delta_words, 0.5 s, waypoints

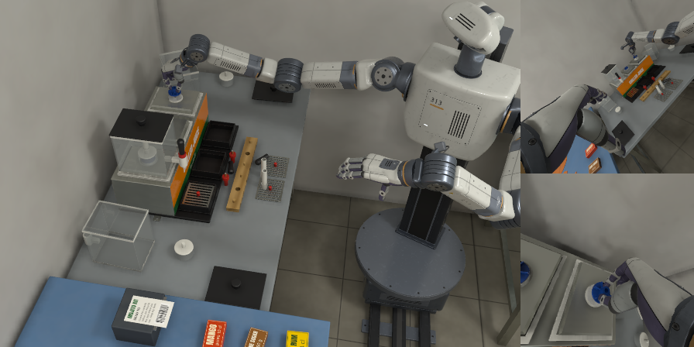R -302 1297 1638, -2 100 1, -90 -2 43, 5, tips 15 33 124, 16 60 125, 7 45 63, -10 43 56, -22 42 50. L 266 1069 974, -31 93 19, 80 36 -48, 96, tips 15 12 123, 21 -106 124, 4 -106 125, -13 -107 122, -28 -104 102. Base. Camera 1527, 0 73 68, 100 -1 0

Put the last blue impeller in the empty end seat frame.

R down 17 tipaway 0 close 5t503520493i503480492m500500500r500500500l501500500 L left 1 B500500500
